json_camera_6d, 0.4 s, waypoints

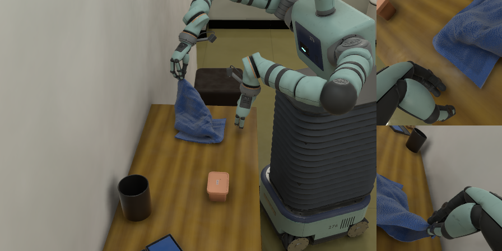R -25 -171 1403, 5 88 48, -71 36 -60, 0, tips 12 30 106, 19 41 105, 3 42 106. L 175 -24 1356, 5 40 92, 24 -90 38, 26, tips 13 -20 104, 18 -59 105, 4 -59 105. Camera 838, -4 -80 -60
{"right": {"position": [-0.025, -0.171, 1.403], "rotation": [0.703, 0.311, -0.640, -0.710, 0.364, -0.603], "gripper": 0.000, "thumb": [0.012, 0.030, 0.106], "index": [0.019, 0.041, 0.105], "middle": [0.003, 0.042, 0.106]}, "left": {"position": [0.175, -0.024, 1.356], "rotation": [-0.970, -0.202, 0.135, 0.239, -0.896, 0.376], "gripper": 0.026, "thumb": [0.013, -0.020, 0.104], "index": [0.018, -0.059, 0.105], "middle": [0.004, -0.059, 0.105]}}

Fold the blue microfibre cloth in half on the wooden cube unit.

{"right": {"position": [-0.025, -0.172, 1.403], "rotation": [0.703, 0.310, -0.640, -0.710, 0.363, -0.604], "gripper": 0.000, "thumb": [0.015, 0.057, 0.095], "index": [0.015, 0.025, 0.098], "middle": [0.004, 0.033, 0.101]}, "left": {"position": [0.160, -0.047, 1.370], "rotation": [-0.865, -0.330, 0.378, 0.496, -0.683, 0.537], "gripper": 0.026, "thumb": [0.013, -0.020, 0.105], "index": [0.018, -0.059, 0.105], "middle": [0.004, -0.059, 0.106]}}
